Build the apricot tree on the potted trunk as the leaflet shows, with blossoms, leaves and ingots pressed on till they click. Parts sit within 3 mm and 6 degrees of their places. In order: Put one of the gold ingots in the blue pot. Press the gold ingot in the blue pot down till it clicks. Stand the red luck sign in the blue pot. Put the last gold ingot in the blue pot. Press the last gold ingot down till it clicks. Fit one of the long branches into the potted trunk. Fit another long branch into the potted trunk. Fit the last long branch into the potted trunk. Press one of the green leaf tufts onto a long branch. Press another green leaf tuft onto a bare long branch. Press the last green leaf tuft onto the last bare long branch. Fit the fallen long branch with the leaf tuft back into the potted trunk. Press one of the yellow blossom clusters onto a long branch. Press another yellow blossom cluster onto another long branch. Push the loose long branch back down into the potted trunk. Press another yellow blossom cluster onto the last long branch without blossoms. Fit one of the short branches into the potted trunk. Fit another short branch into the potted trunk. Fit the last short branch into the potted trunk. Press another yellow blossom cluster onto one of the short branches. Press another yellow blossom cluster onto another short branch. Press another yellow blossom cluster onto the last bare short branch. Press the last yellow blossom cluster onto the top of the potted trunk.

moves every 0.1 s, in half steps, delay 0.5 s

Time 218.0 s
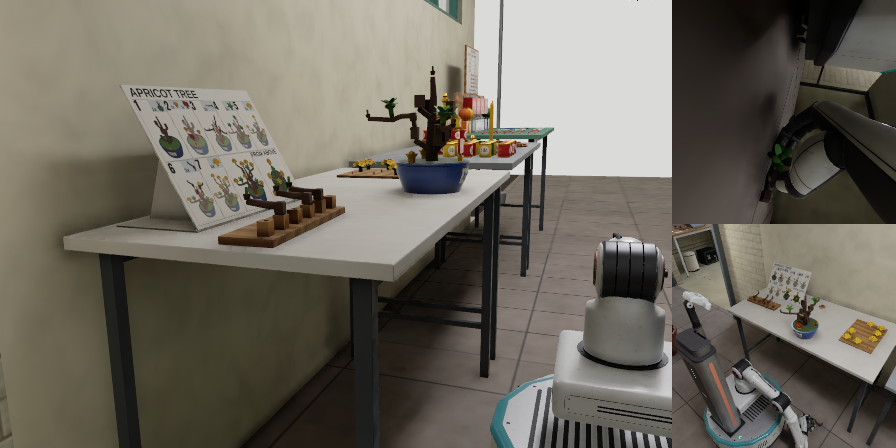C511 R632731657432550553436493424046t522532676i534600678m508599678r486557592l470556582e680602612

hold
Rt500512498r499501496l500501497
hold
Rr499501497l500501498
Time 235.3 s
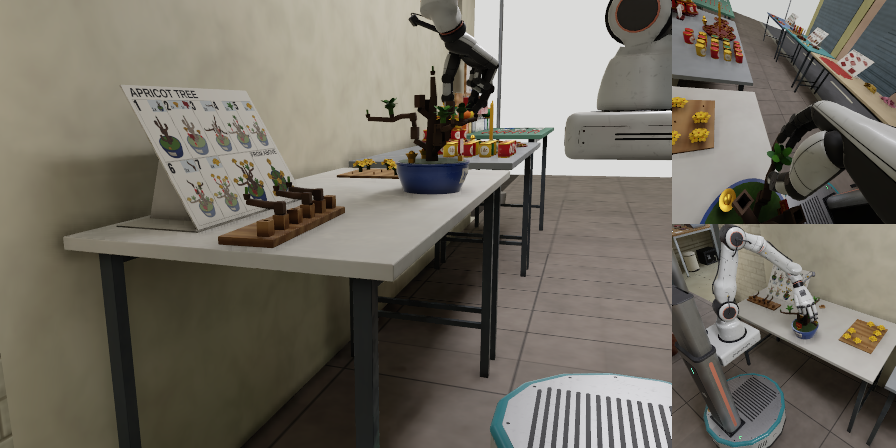C511 R582499639491597520588499547063t522524677i534608678m508608678r485559583l469557576e623377551

Rr500499502l501500502
Rr500499502l501500502
Rl501499501
R500496500r500499501
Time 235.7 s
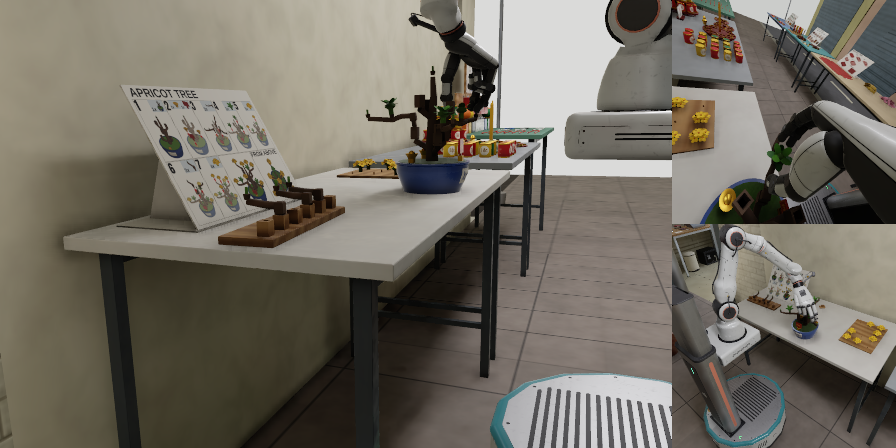C511 R582499639491597520588499547066t522522677i533610678m509610678r486559590l469557582e623377551

R500480500
R500462500
R499452503498502501500
R493452513497506499500
R480456534494514497500
R469464547490518494500
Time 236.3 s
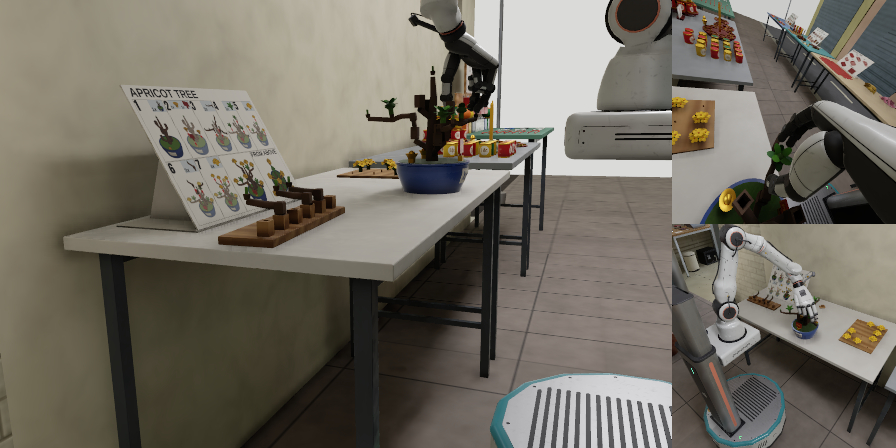C511 R581498639491597520588499547066t522522677i533610678m509610678r486557594l470555584e624377551

R474476543491516496500
R484486528495510498500
R493494513
R499498503500502500500
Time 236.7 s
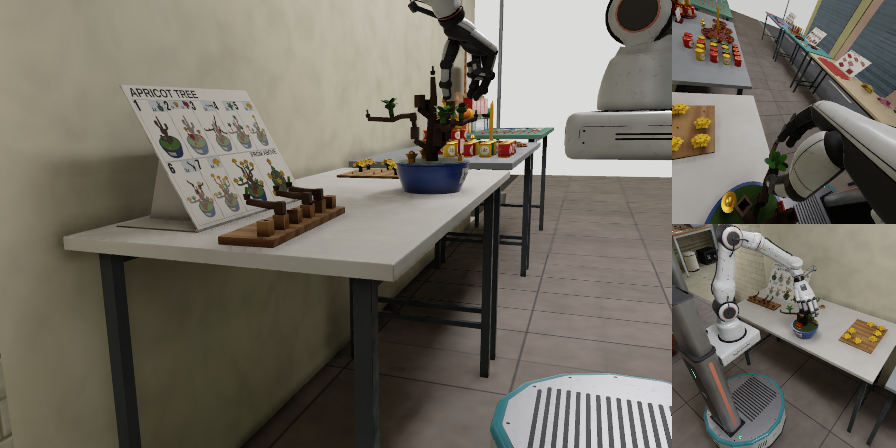C511 R580488641491598519590499544066t522522677i533610678m509610678r486557594l470555584e624377551

hold
hold
B500499500
B503492500
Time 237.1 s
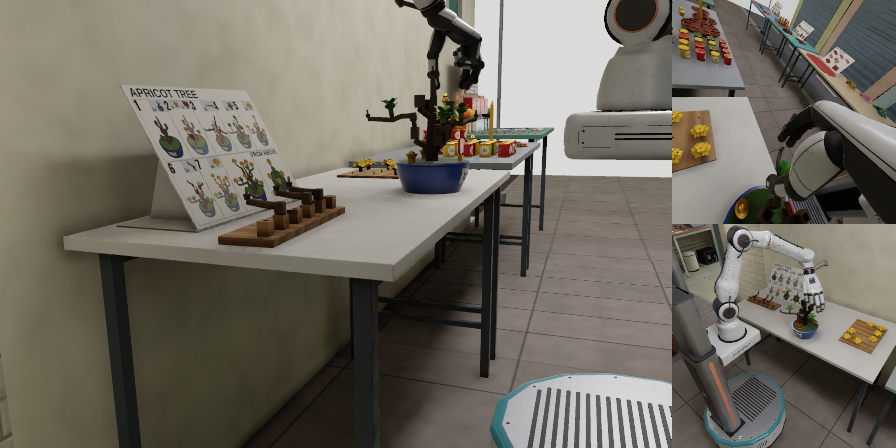C511 R575483649496599514594499535066t522522677i533610678m509610678r486557594l470555584e618381558

B508481500
B513469500
B517458500
B520450500
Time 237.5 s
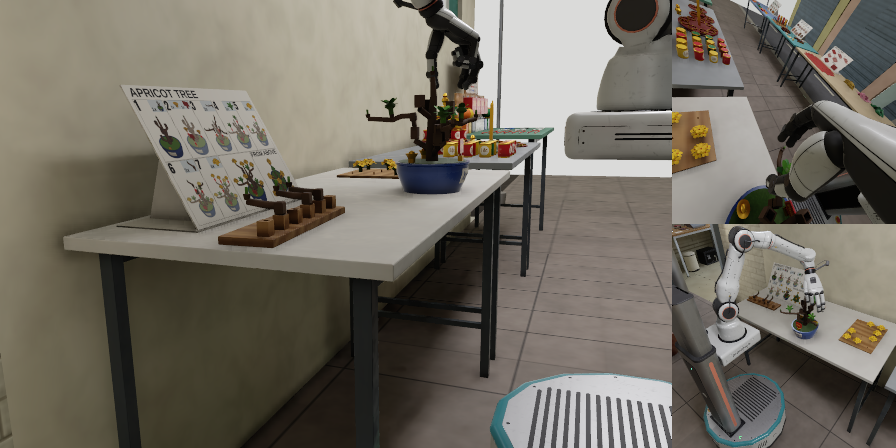C511 R575483649496599514594499534066t522522677i533610678m509610678r486557594l470555584e618381559

B522446500
B523444501
B522446501
R501498497 B521450500
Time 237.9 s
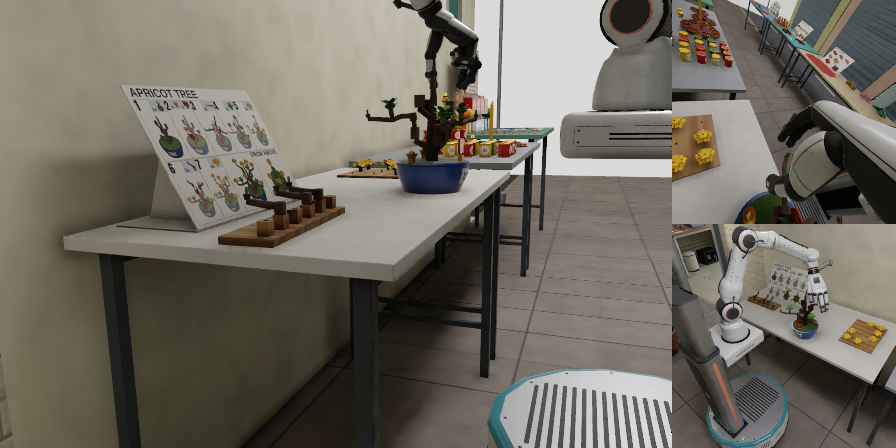C511 R575483659496599515594499534066t522522677i533610678m509610678r486557594l470555584e618381572

B518457500
B513467500
B508479500
hold
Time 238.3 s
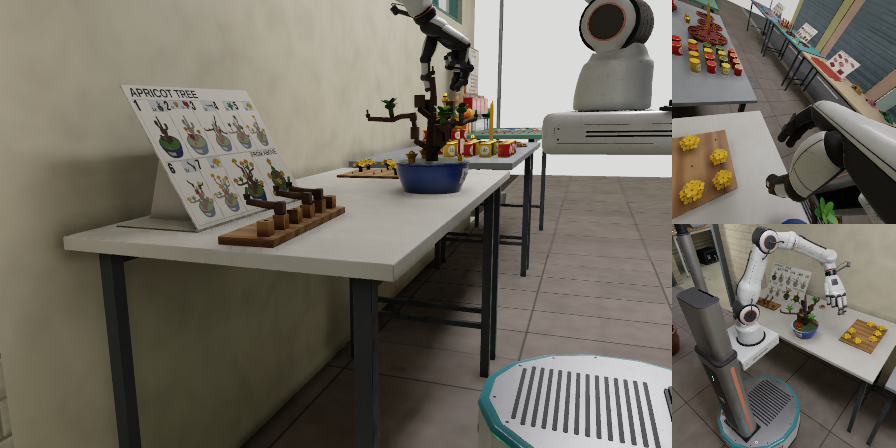C511 R576483689496599514594499535066t522522677i533610678m509610678r486557594l470555584e618381598

hold
hold
hold
hold
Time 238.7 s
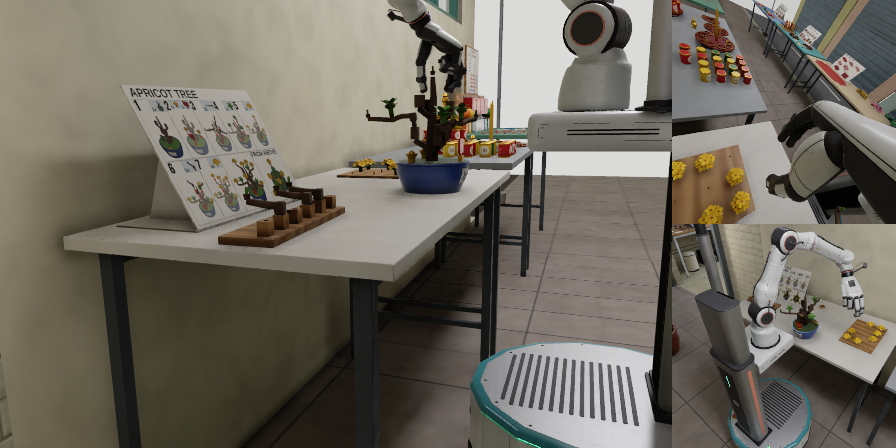C511 R576484705496599514594499534066t522522677i533610678m509610678r486557594l470555584e618381614

R501512502t500498500i500503500m500502500
R497530504500502500500
R494558510497504499500
R489580518497506499500
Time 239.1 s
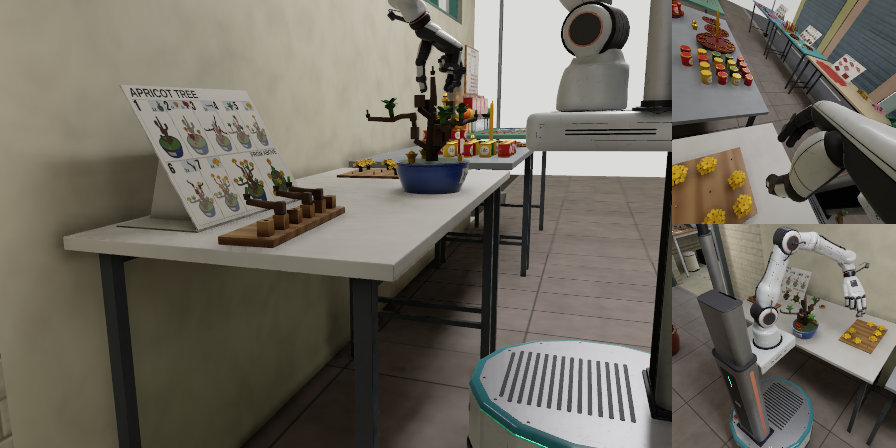C511 R576483705496599514594499535066t522522677i533610678m509610678r486557594l470555584e618381614

R488594520496506500500
R487596521496508500500
R487598521496508500500
R487596521498508501500
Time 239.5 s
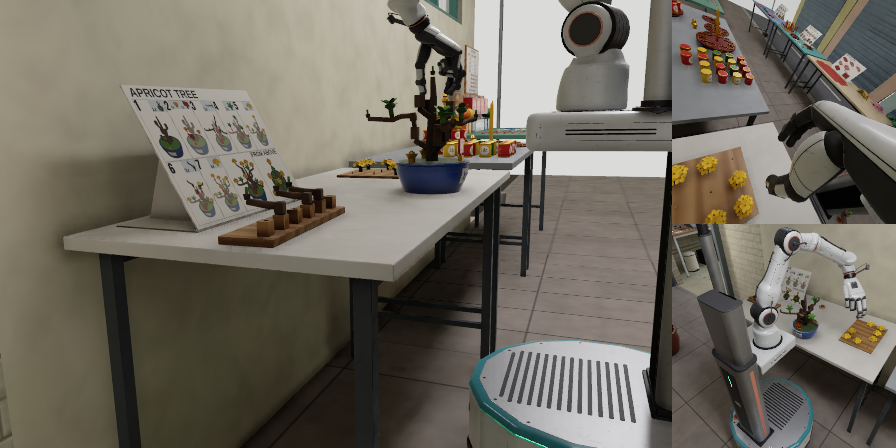C511 R575488706496599514594499534070t522521677i533612678m509612678r486557594l470555584e615383618

R487590521498508501500
R487584519497506502500
R490562515497504502500
R496536509
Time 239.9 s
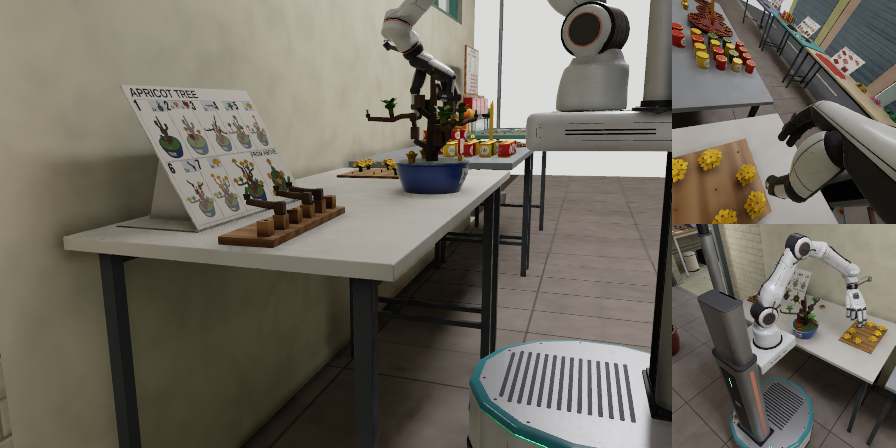C511 R572509710498600510596499528070t522521677i533612678m509612678r486557594l470555584e605394630

R497514504
hold
hold
R502498499
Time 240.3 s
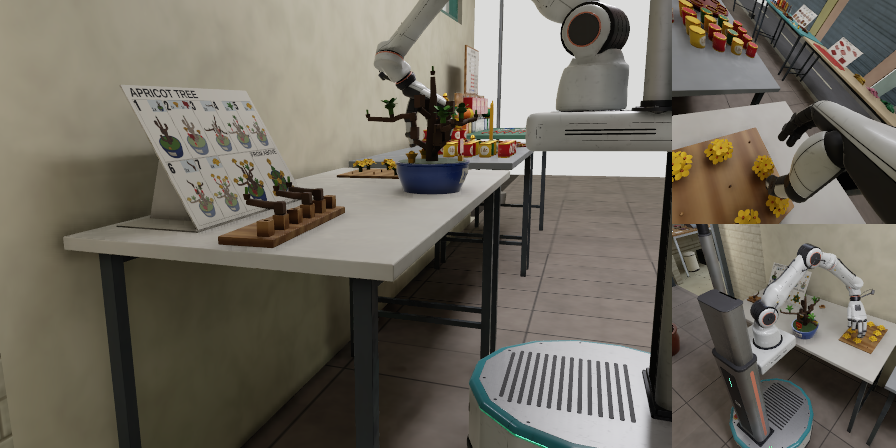C511 R569529715499600507597500522070t522521677i533612678m509612678r486557594l470555584e597407639

R502502499t500503500i500497500m500497500
R503516498500502500500t500506500i500495500m500495500
R507532496i500495500
R507536496500502500500t500504500i500495500m500495500
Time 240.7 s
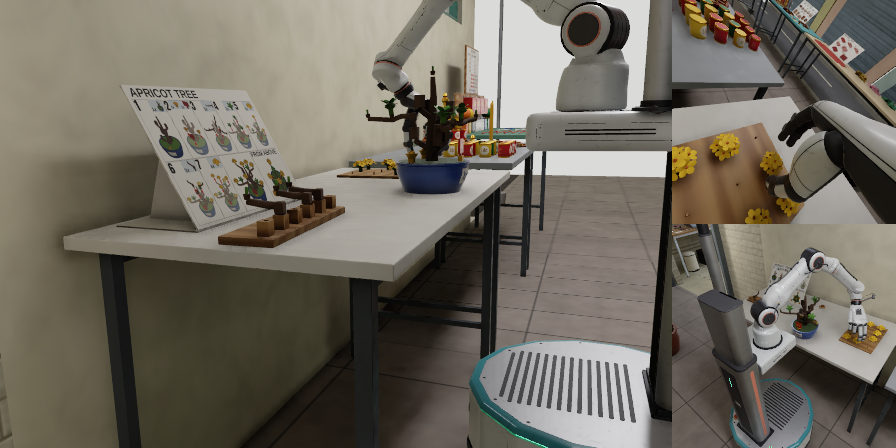C511 R568533716498600507598500522070t522521677i533612678m509612678r486557594l470555584e596408640

R505530497t500504500i500495500m500495500
R503522496i500495500m500495500
R501518497t500504500i500495500m500495500
R502510499t500504500i500495500m500495500
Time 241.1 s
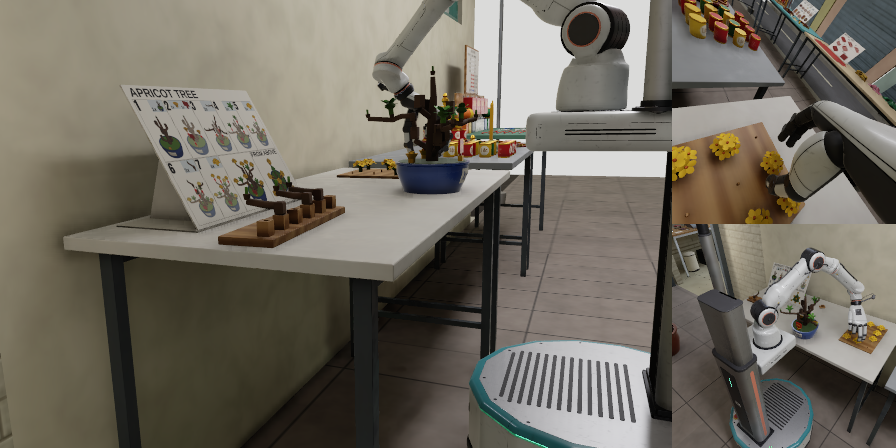C511 R569535716498600507598500521063t522524677i533609678m509608678r486557594l470555584e596410641

R502504499t500504500i500495500m500495500
Rt500499500i500499500m500499500
Rt500504499i500498499m500499499r500500499
Rt500510498i500496499m500497499r500500496l500501497
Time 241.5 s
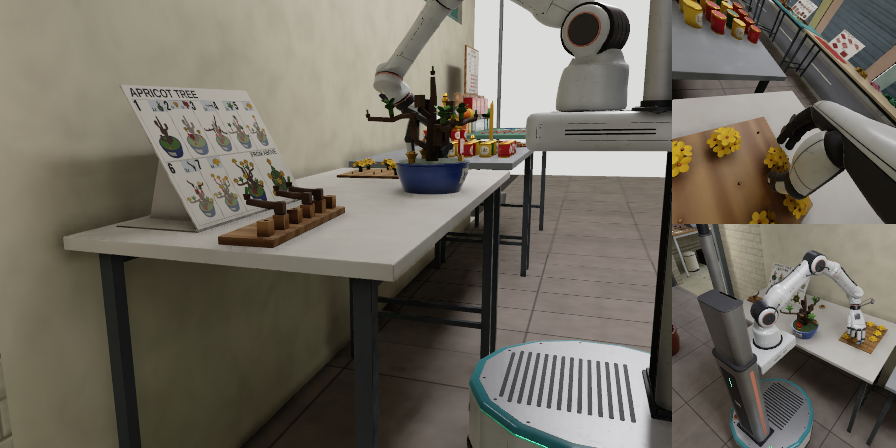C511 R569542715498600507598500521052t522529677i533603678m509602678r486557594l470555584e594413642

Rt501514498i499494499m500495499l501501496
Rt501512498r500500496
Rt501512498i499493499m499494498r500500496l501501496
R502500499r500501496
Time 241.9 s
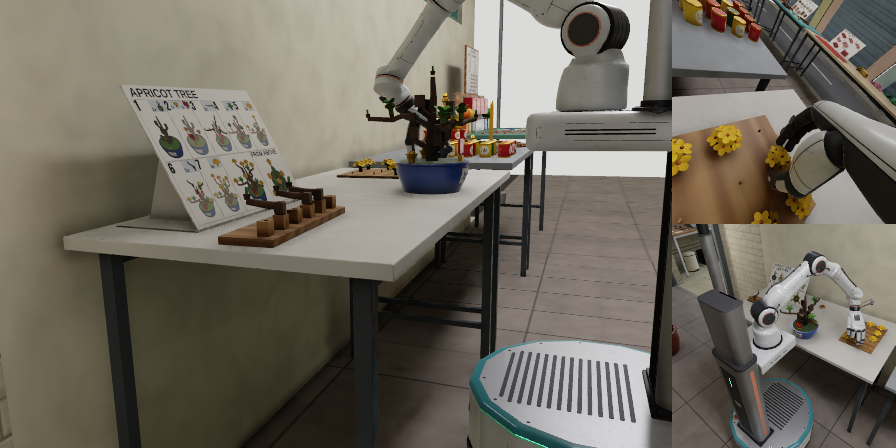C511 R569543715498600507598500521048t522530677i534600678m509599678r486557594l470555584e594413642

Rr500501496l501501497
Rr500501496l500501497
R501500497
Rr500501496l500501497
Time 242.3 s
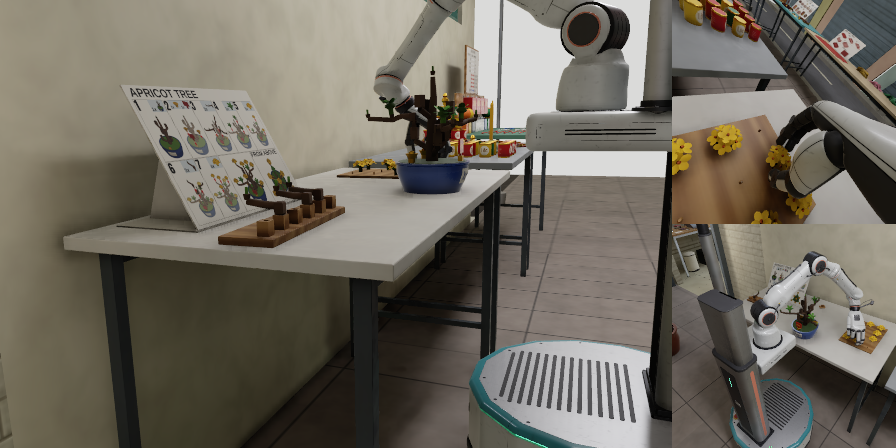C511 R569543715498600507598500521046t522532676i534599678m509599678r486557588l470557580e594413642

hold
Rr500501497l500501497
hold
R502492499t502519496i499489498m500491498r499502499l500500499
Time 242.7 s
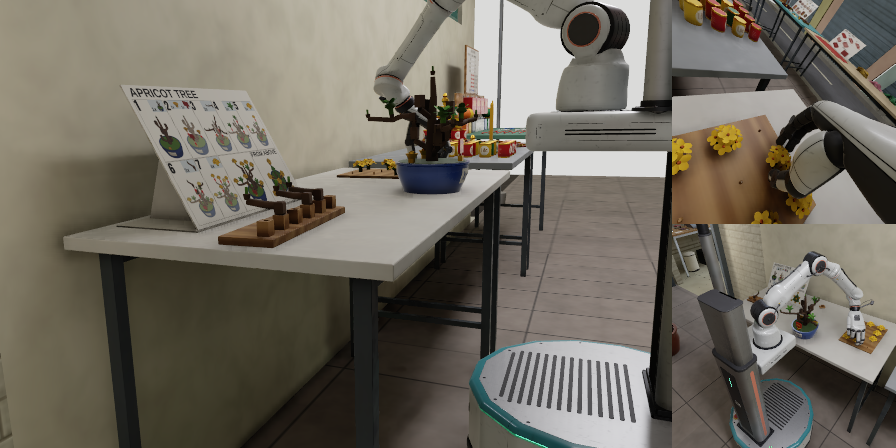C511 R569543715498600507598500521045t522532676i534599678m508598677r486558583l469558575e594413642

R502478499t502527494i498486497m500488497
R502458495500502500500t502527493m500488496
R504440486500504500500t502528493i498485496m500487496r500501499
R509428472500508500500
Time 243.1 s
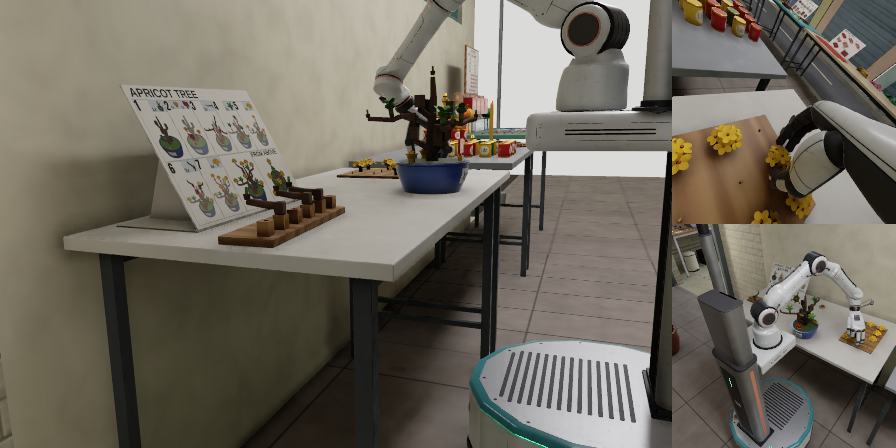C511 R569543715498600507598500521045t522532676i534599678m508598677r486559580l469559572e594413642

R516426452500514500500
R523426434500518500500
R528432427497520499500
R530434423497520499500
